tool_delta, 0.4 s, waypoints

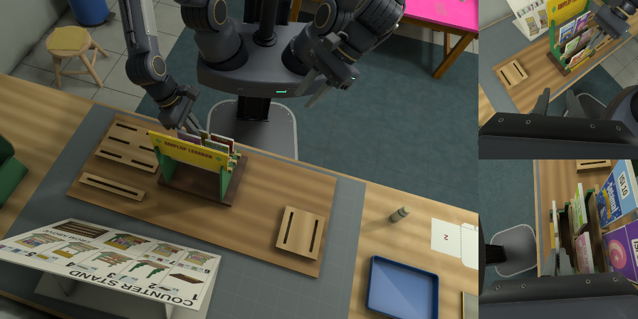R -82 746 491, 45 88 -15, -31 0 -95, 5. L 184 600 497, -48 83 -28, -50 0 86, 31. Base. Camera 874, 4 88 48, 100 -5 0

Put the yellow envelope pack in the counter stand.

R499500501501501499514 L500500500500500500500 B500500500
